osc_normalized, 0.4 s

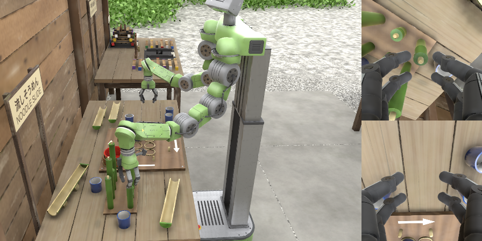R 440 -450 132, 0 0 -100, -100 0 0, 51, tips 19 -33 147, 18 34 146, -18 34 146, -18 -34 147. L 523 467 159, 0 0 -100, -50 87 0, 31, tips 18 23 147, 18 -24 147, -18 -24 147, -18 24 147. Base. Camera 421 1646 1086, -9 -88 -47, -100 8 3

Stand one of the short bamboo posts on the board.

[0.000, 0.000, 0.000, 0.000, 0.000, 0.000, 0.18, 0.000, 0.000, 0.000, 0.000, 0.000, 0.000, 0.000, 0.000, 0.000, 0.000, 0.000, 0.000, 0.001, -0.007, -0.318, 0.000, 0.000, 0.000, 0.76, 0.000, -0.036, -0.001, 0.000, 0.034, 0.000, 0.000, 0.034, 0.000, 0.000, -0.034, 0.000, 0.000, 0.000, 0.000]
